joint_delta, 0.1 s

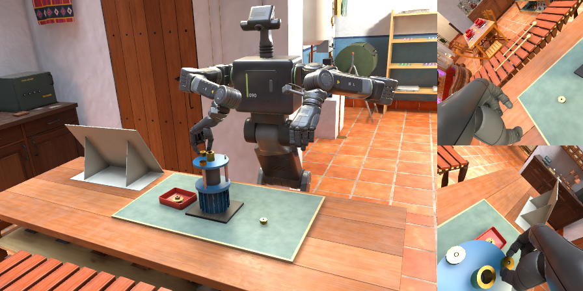R joints 97 -2 -100 59 77 -113 136, 540 -42 1071, 0 0 -100, 16 -99 0, 9, tips 14 30 124, 15 64 125, 7 44 64, -10 41 57, -22 41 52. L joints 81 61 -68 100 70 -71 29, 534 312 1114, 0 0 -100, -99 15 0, 21, tips 15 -22 124, 15 -72 125, 7 -43 74, -10 -40 66, -21 -39 59. Torso joints 375. Base. Camera 1573 611 1519, -82 -47 -33, -47 88 -7

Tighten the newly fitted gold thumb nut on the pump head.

R501476490444537479549498t500500500i500500500m500500501r500500501l500500501 L501501501502500499501499t499500500i500500500m500500500r500500500l500500500 B500500500
